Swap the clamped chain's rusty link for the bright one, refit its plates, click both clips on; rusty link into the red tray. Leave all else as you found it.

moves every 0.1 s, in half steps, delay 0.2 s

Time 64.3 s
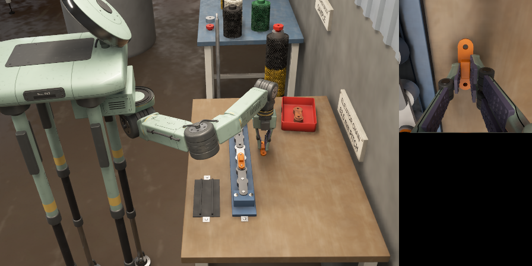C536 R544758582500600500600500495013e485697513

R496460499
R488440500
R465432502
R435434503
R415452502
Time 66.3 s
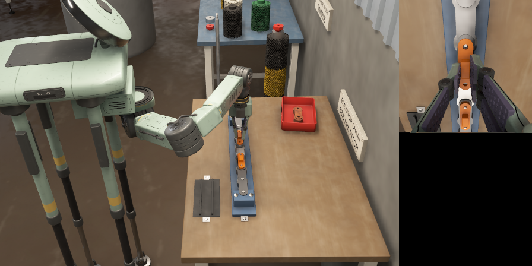C536 R521745583500600500600500495013e472690507

R500520500
R500524500
hold
hold
R500510500
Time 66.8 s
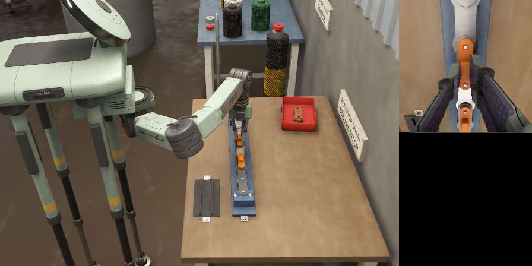C536 R521746583500600500600500495013e473690507

R500502500
R500498500
hold
hold
R500498500500500500540
R500498500500500500540
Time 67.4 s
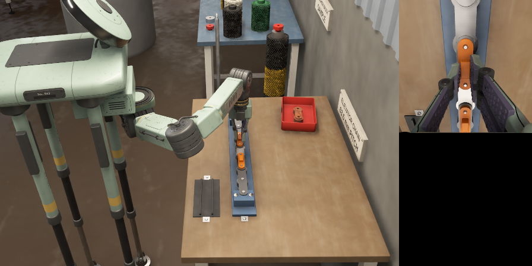C536 R521746583500600500600500495013e473690507

R500498500500500500540
R500500500500500500540
hold
hold
hold
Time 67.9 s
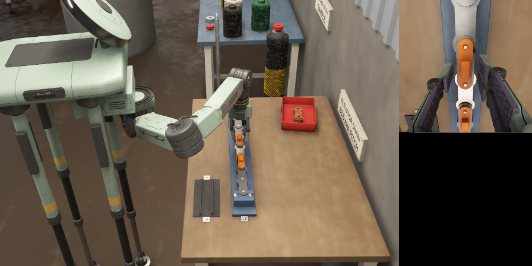C536 R521746583500600500600500495044e472690507

hold
hold
hold
R500494500
R500480500
R502456502
